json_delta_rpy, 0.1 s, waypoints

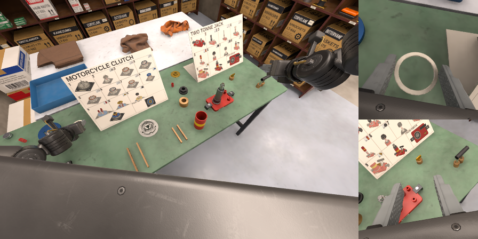R 592 -303 323, 80 4 -59, 5 -100 0, 44. L 386 560 68, 66 41 -63, 52 -85 0, 62. Base. Camera 117 7 671, 51 5 -86, 11 -99 0

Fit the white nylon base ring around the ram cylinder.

{"right": {"position": {"x": -0.3, "y": 0.3, "z": 0.2}}, "left": {"position": {"x": -20.5, "y": -52.3, "z": 19.1}, "rotation": {"roll": 0.5, "pitch": -1.1, "yaw": -13.2}, "grip": 0.48}}
